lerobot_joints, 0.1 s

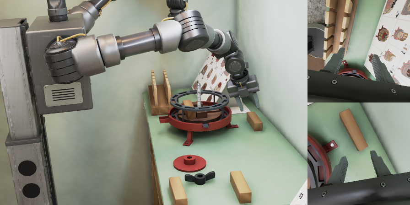R joints 101 0 -128 61 -42 12 -88, 721 -45 111, 36 17 -92, 88 -38 27, 51. L joints 130 39 -131 91 -75 30 41, 548 380 269, 0 -2 -100, 100 -8 0, 60. Torso joints 711. Base. Camera 141 -1444 676, 14 93 -34, 98 -17 -6
{"right_j1.pos": 101.3, "right_j2.pos": 0.2, "right_j3.pos": -127.6, "right_j4.pos": 61.0, "right_j5.pos": -42.5, "right_j6.pos": 11.6, "right_j7.pos": -88.4, "right_grip.pos": 47, "left_j1.pos": 129.5, "left_j2.pos": 38.8, "left_j3.pos": -130.8, "left_j4.pos": 90.9, "left_j5.pos": -75.0, "left_j6.pos": 30.4, "left_j7.pos": 40.8, "left_grip.pos": 55, "t1.pos": 710.8, "forward.pos": 0.0, "left.pos": 0.0, "turn_left.pos": 0.0}

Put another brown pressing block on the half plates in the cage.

{"right_j1.pos": 94.4, "right_j2.pos": -5.9, "right_j3.pos": -130.4, "right_j4.pos": 41.7, "right_j5.pos": -35.9, "right_j6.pos": 22.9, "right_j7.pos": -106.0, "right_grip.pos": 47, "left_j1.pos": 130.5, "left_j2.pos": 39.0, "left_j3.pos": -132.7, "left_j4.pos": 88.6, "left_j5.pos": -76.0, "left_j6.pos": 30.6, "left_j7.pos": 37.2, "left_grip.pos": 55, "t1.pos": 708.3, "forward.pos": 0.0, "left.pos": 0.0, "turn_left.pos": 0.0}
